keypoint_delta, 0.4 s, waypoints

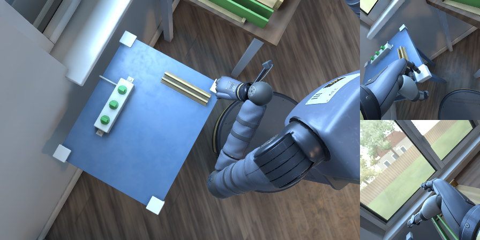R 259 882 568, -98 10 -18, -19 -13 97, 96, tips 15 -12 123, 21 106 124, 4 106 125, -13 107 122, -28 104 102. L 183 1177 228, 11 99 -6, 88 -12 -46, 38, tips 15 -10 125, 15 -83 125, 7 -43 74, -10 -40 66, -21 -39 60. Base. Camera 1210, 1 99 10, 100 -1 0

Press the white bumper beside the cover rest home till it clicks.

R500500500 L498520499497499503505499498t500500500i500500500m500500499r500500499l500500500 B500500500
